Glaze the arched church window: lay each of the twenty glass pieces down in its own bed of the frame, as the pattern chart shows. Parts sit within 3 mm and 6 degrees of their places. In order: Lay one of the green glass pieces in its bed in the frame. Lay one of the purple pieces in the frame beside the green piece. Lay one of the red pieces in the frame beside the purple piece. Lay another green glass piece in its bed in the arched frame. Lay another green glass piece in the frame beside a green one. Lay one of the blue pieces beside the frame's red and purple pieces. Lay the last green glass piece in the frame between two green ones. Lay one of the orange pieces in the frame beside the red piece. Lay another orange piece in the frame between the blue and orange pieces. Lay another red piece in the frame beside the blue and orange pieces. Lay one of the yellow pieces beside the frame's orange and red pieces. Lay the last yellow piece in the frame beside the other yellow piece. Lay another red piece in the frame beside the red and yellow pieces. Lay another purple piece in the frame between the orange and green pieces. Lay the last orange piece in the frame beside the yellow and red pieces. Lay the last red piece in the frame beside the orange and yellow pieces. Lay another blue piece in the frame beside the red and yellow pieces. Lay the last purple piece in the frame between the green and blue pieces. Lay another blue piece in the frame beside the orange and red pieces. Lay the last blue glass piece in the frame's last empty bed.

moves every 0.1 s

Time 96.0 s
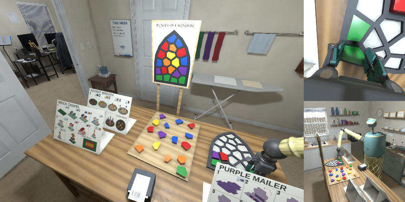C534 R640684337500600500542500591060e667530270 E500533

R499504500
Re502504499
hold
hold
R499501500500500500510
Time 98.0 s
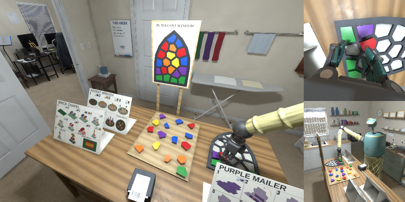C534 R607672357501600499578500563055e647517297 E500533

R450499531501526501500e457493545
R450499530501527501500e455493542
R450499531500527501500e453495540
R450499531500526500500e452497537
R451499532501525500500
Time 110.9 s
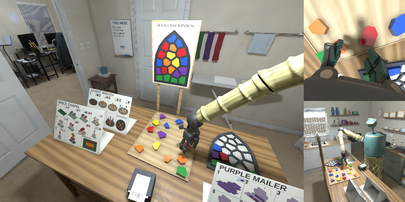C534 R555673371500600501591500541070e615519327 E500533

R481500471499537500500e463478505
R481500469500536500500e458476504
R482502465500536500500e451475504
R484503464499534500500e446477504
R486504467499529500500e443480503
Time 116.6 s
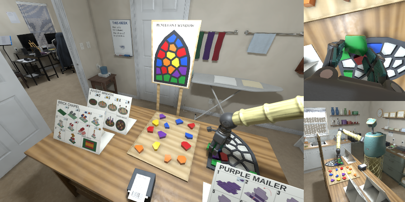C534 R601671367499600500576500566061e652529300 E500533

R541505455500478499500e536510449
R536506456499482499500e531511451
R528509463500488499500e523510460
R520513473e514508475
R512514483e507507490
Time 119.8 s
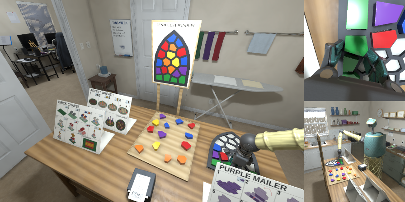C534 R619685347500600500558500581068e668540280 E500533

R496485500e500493494
R491479501e498488494
R480477505500501499488e492487505
R465480508499502499500e485486520
R452485511499502500500
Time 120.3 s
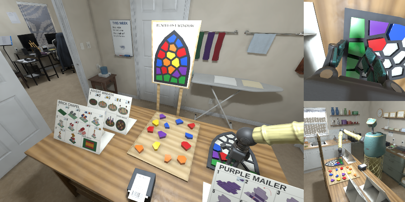C534 R610675349500600500559500580056e665534282 E500533

R444489513500502500500
R440493514500502500500e466487546
R439496514500503501500e464492547
R439498514500504501500e460493547
R439499515500503501500e457494545
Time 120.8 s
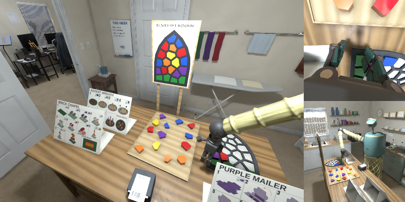C534 R577672356501600500564500577056e644526308 E500533

R439500515500503501500e456497542
R438499515501504501500e455498540
R439499514501504501500e453499537
R439499514500504501500e452500534
R439500515500504501500e453502531
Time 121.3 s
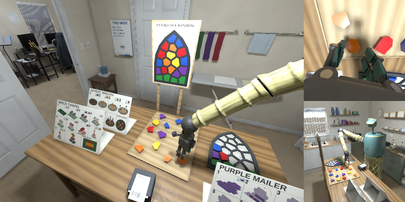C534 R544672363501600500569500573056e617525330 E500533

R438500515501503501500e451504529
R439500515501503501500e451505526
R439499515500503501500e452505523
R440500515500503500500e451509522
R440502515500503500500e452511520
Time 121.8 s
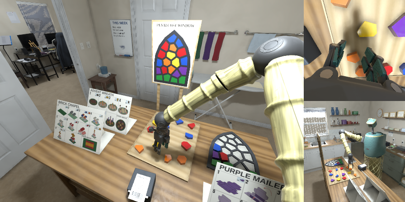C534 R510672371501600499573500568056e589528344 E500533

R442504515501502501500e454512517
R447506513501502501500e457514515
R456508511e464514512
R466510509e471513509
R478511506e480512507
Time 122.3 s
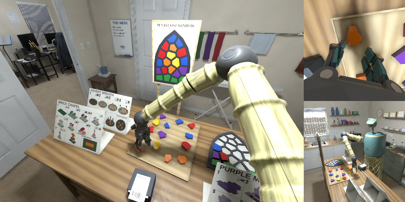C534 R483676377501600499575500566056e568535351 E500533

R489512503e489510505
R497510502
R500507501
R500503500
hold
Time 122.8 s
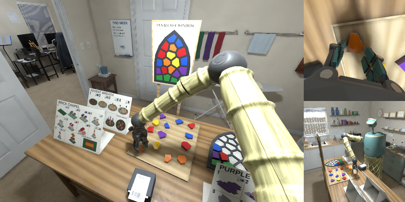C534 R480681378500600500575500566056e564539353 E500533

hold
R500500500
hold
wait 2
R501503500
R501506501
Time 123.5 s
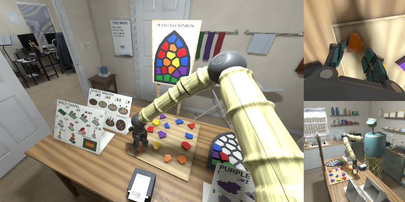C534 R480681378500600500575500566056e564539353 E500533

R500509501
R500509500
R500507499
R500504499
hold
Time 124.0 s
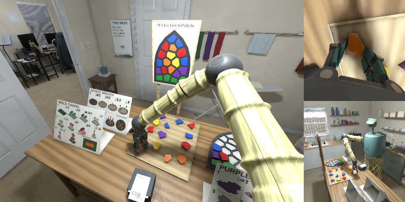C534 R480685378500600500575500566056e562541354 E500533

hold
R499500500500500500480
hold
hold
hold
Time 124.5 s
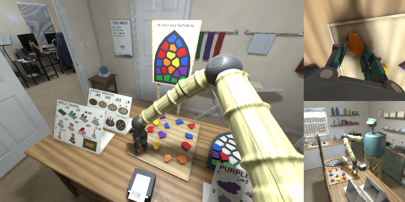C534 R480685378500600500575500566047e562541354 E500533

hold
hold
R500495500
R500488500e506495498
R502479499e510489495
R506472499500499500500e514482492
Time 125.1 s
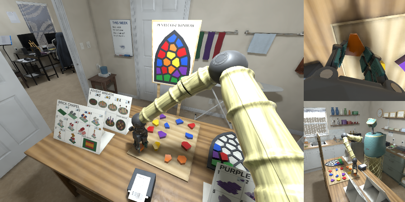C534 R481679378500600500575500566047e564538353 E500533

R522472498500496500500e527481490
R540478496500493500500e541484488
R553486494500490500500e551488486
R560491494499487500500e554493484
R562495494499485500500e557495481
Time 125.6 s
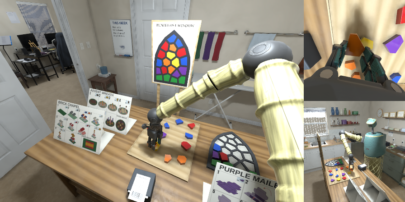C534 R506670376499600500561500579047e587530345 E500533

R562498493500484499500e556499480
R562499493500483499500e555501478
R562500493499482499500e554503475
R562500494500481500500e554505471
R563500494500481500500e554505468
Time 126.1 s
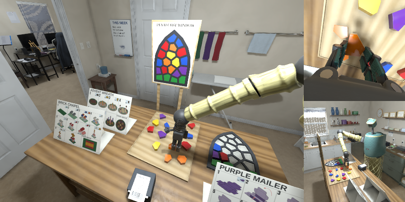C534 R541669373499600500531500595047e619531332 E500533

R563500493500481499500e552506466
R562500494500481499500e549508464
R561500494500480499500e547509462
R561500494500480499500e545510460
R562500494500481499500e542511458
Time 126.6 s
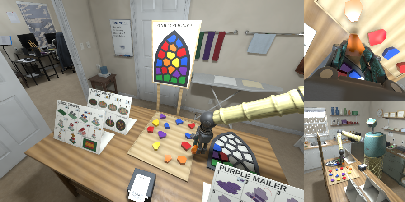C534 R576670370499600500494500600047e647536311 E500533

R563499494500482499500e539512456
R562499494500483499500e537515455
R562500494500484499500e535517454
R562501495500486499500e531519456
R562503495500487499500e527520458
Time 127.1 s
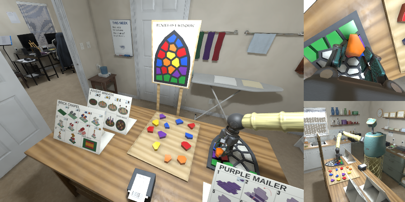C534 R611670367499600500464499593047e668546286 E500533

R557506496500489499500e521521465
R549509496500492499500
R537514497
R523517499
R511516500
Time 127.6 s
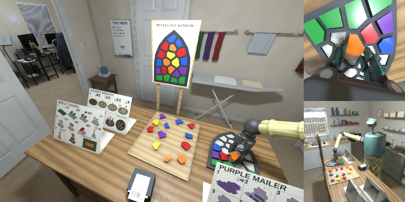C534 R632678365500600500456500590047e675554273 E500533

R502513500
R499508500
R499503500
R499501500
R499501500
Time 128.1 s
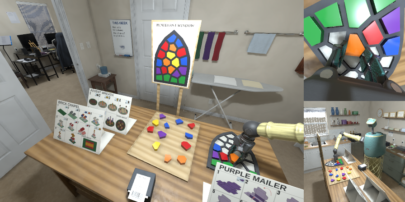C534 R632682365500600500456500590047e675555275 E500533

Re501504499
hold
hold
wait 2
R500500500
R500501500
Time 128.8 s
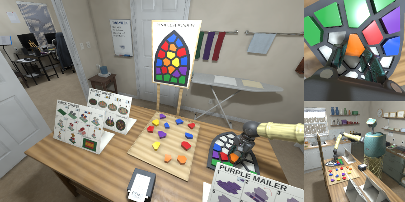C534 R632682365500600500456500590047e675556275 E500533

R499501500
R499501500
R499503499
R499504499
R499505500
